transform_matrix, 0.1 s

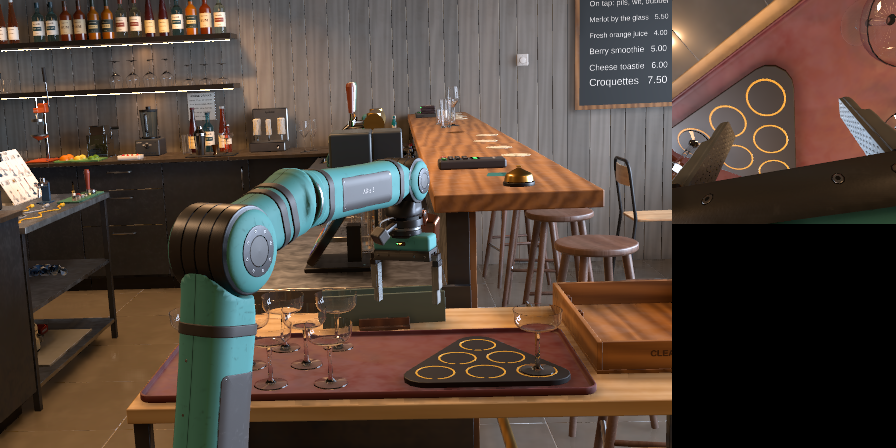R 586 -391 175, 0 -1 -100, 50 87 -1, 106. Camera -1024 -101 599, 98 -10 -17, -11 -99 -4
matrix: -0.868 0.496 -0.003 0.586 0.496 0.868 -0.006 -0.391 0.000 -0.007 -1.000 0.175; gripper: 0.106

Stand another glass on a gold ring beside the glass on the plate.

matrix: -0.853 0.522 0.003 0.596 0.522 0.853 -0.001 -0.313 -0.003 0.001 -1.000 0.168
